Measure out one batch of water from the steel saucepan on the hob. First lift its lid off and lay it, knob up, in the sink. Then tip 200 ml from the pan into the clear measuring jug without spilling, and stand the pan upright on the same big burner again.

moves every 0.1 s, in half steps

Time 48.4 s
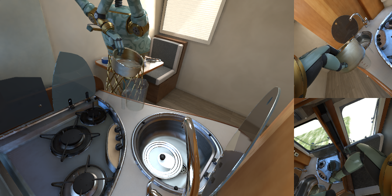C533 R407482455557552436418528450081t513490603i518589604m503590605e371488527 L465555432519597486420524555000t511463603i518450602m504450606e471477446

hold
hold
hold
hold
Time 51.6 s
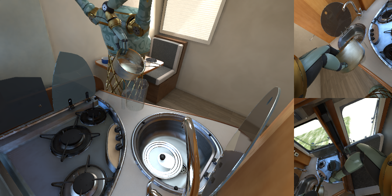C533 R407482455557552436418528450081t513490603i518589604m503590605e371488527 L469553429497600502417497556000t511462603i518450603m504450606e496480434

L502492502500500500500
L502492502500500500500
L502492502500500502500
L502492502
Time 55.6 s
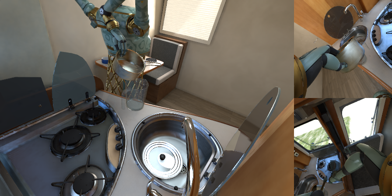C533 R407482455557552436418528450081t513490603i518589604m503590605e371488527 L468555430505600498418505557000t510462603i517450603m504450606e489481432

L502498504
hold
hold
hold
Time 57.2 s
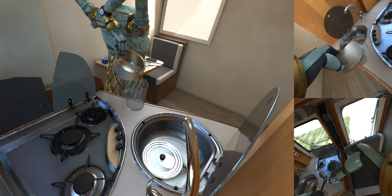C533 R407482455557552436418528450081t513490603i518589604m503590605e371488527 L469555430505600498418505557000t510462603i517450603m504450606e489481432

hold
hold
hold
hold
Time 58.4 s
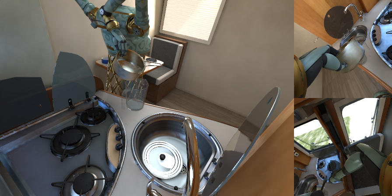C533 R407482455557552436418528450081t513490603i518589604m503590605e371488527 L469555430505600498418505557000t510462603i517450603m504450606e489481432

hold
hold
hold
hold
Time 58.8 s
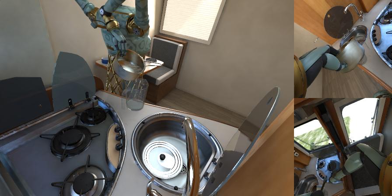C533 R407482455557552436418528450081t513490603i518589604m503590605e371488527 L469555430505600498418505557000t510462603i517450603m504450606e489481432

hold
Lt506477487
hold
hold
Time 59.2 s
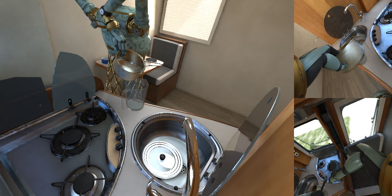C533 R407482455557552436418528450081t513490603i518589604m503590605e371488527 L469555430505600498418505557000t510462603i517450603m504450606e489481432

hold
hold
hold
hold
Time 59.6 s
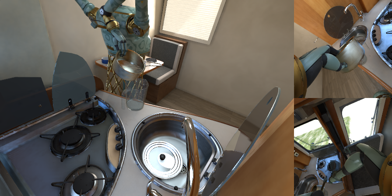C533 R407482455557552436418528450081t513490603i518589604m503590605e371488527 L469555430505600498418505557000t510462603i517450603m504450606e489481432

hold
hold
hold
hold
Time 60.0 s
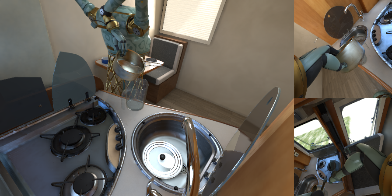C533 R407482455557552436418528450081t513490603i518589604m503590605e371488527 L469555430505600498418505557000t510462603i517450603m504450606e489481432

hold
hold
hold
hold
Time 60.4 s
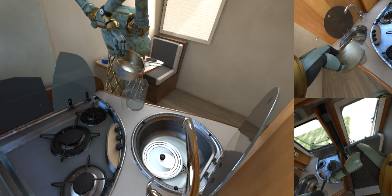C533 R407482455557552436418528450081t513490603i518589604m503590605e371488527 L469555430505600498418505557000t510462603i517450603m504450606e489481432

hold
hold
hold
hold
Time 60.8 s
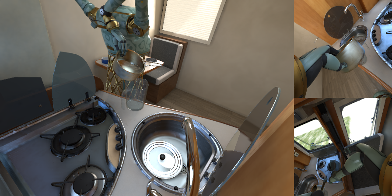C533 R407482455557552436418528450081t513490603i518589604m503590605e371488527 L469555430505600498418505557000t510462603i517450603m504450606e489481432

hold
hold
hold
hold
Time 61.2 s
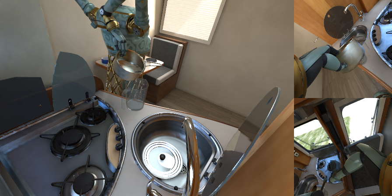C533 R407482455557552436418528450081t513490603i518589604m503590605e371488527 L469555430505600498418505557000t510462603i517450603m504450606e489481432

hold
hold
hold
hold
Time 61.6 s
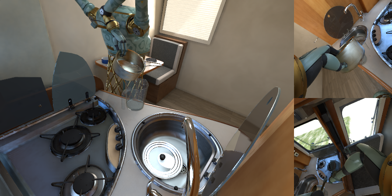C533 R407482455557552436418528450081t513490603i518589604m503590605e371488527 L469555430505600498418505557000t510462603i517450603m504450606e489481432

hold
hold
hold
hold
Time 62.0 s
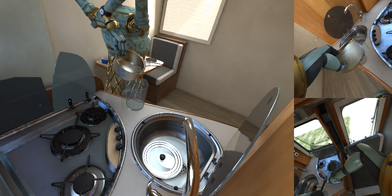C533 R407482455557552436418528450081t513490603i518589604m503590605e371488527 L469555430505600498418505557000t510462603i517450603m504450606e489481432

hold
hold
hold
hold
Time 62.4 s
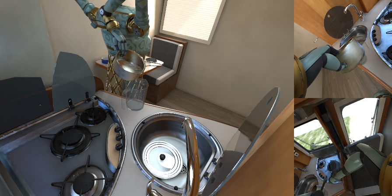C533 R407482455557552436418528450081t513490603i518589604m503590605e371488527 L469555430505600498418505557000t510462603i517450603m504450606e489481432

hold
hold
hold
hold
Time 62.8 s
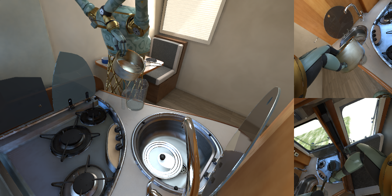C533 R407482455557552436418528450081t513490603i518589604m503590605e371488527 L469555430505600498418505557000t510462603i517450603m504450606e489481432

hold
Lt506477488i500510496
hold
hold
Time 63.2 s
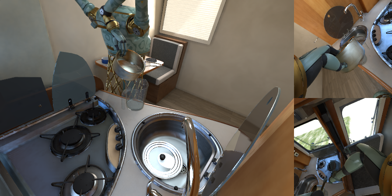C533 R407482455557552436418528450081t513490603i518589604m503590605e371488527 L469555430505600498418505557000t510462603i517450603m504450606e489481432

hold
hold
hold
hold
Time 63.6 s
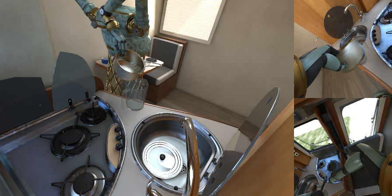C533 R407482455557552436418528450081t513490603i518589604m503590605e371488527 L469555430505600498418505557000t510462603i517450602m504450606e489481432

hold
hold
hold
hold
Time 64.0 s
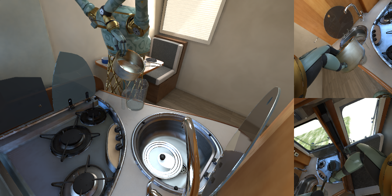C533 R407482455557552436418528450081t513490603i518589604m503590605e371488527 L469555430505600498418505557000t510462603i517450602m504450606e489481432

hold
hold
hold
hold
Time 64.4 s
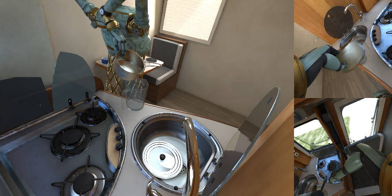C533 R407482455557552436418528450081t513490603i518589604m503590605e371488527 L469555430505600498418505557000t510462603i517450602m504450606e489481432

hold
hold
hold
hold
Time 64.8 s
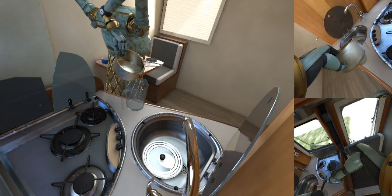C533 R407482455557552436418528450081t513490603i518589604m503590605e371488527 L469555430505600498418505557000t510462603i517450602m504450606e489481432

hold
hold
hold
hold
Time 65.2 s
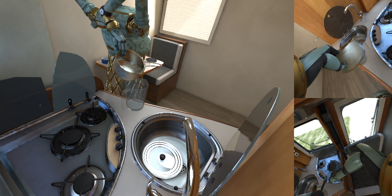C533 R407482455557552436418528450081t513490603i518589604m503590605e371488527 L469555430505600498418505557000t510462603i517450602m504450606e489481432

hold
hold
hold
hold
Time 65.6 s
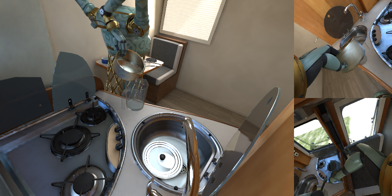C533 R407482455557552436418528450081t513490603i518589604m503590605e371488527 L469555430505600498418505557000t510462603i517450602m504450606e489481432

hold
hold
hold
hold
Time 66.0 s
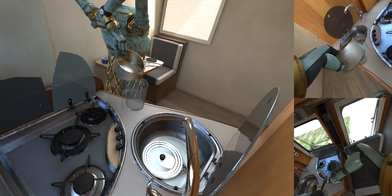C533 R407482455557552436418528450081t513490603i518589604m503590605e371488527 L469555430505600498418505557000t510462603i517450602m504450606e489481432

hold
hold
hold
hold
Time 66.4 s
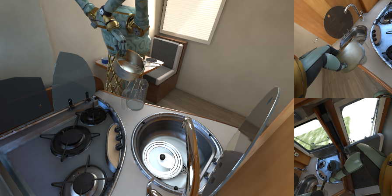C533 R407482455557552436418528450081t513490603i518589604m503590605e371488527 L469555430505600498418505557000t510462603i517450602m504450606e489481432

hold
hold
hold
hold
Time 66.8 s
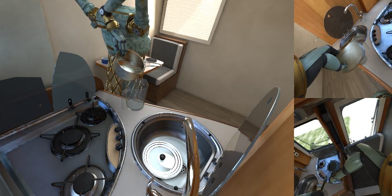C533 R407482455557552436418528450081t513490603i518589604m503590605e371488527 L469555430505600498418505557000t510462603i517450602m504450606e489481432

hold
hold
Lt507477488
hold
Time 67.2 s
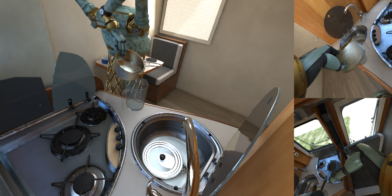C533 R407482455557552436418528450081t513490603i518589604m503590605e371488527 L469555430505600498418505557000t510462603i517450602m504450606e489481432

hold
L500492502498500500500
L502488502498500502500
L504486500500500504500
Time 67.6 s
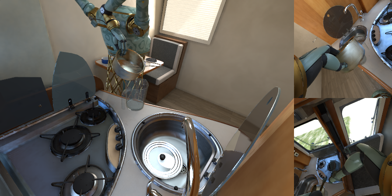C533 R407482455557552436418528450081t513490603i518589604m503590605e371488527 L469554429502600498418503557000t510462603i517450602m504450606e491481432

L506488499505500506500
L508486497505500508500
L508486497505500510500
L508486497505500508500
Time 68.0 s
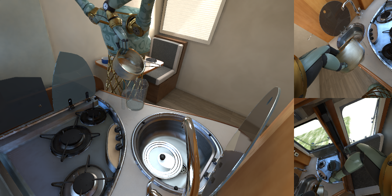C533 R407482455557552436418528450081t513490603i518589604m503590605e371488527 L469552428495600503418494556000t510462603i517450602m504450606e499483431

L510488497505500506500
L508488497503500506500
L506488499503500506500
L504488500502500504500
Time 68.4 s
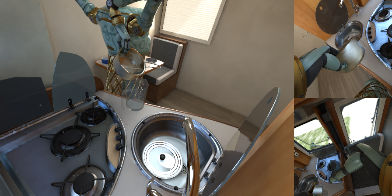C533 R407482455557552436418528450081t513490603i518589604m503590605e371488527 L471550427488599508418485556000t511462603i517450602m504450606e507485431

L504490500500498502500
L504492502500498502500
L504492502500500502500
L504492500502500502500
